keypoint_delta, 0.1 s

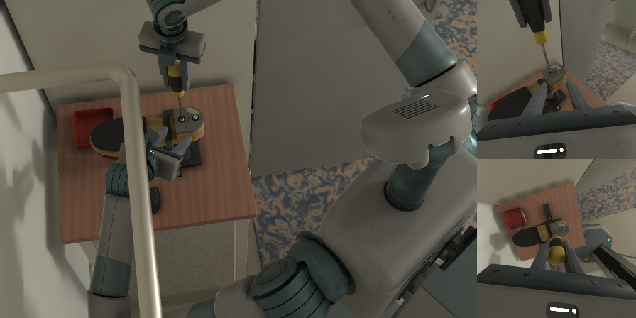R -128 1240 852, -1 100 0, 97 1 -26, 31. L -138 1368 784, 30 60 74, 93 0 -38, 50. Base. Camera 1586, 1 88 47, 100 -1 0

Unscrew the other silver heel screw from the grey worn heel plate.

R501506500528499485469499513 L500500500 B500500500
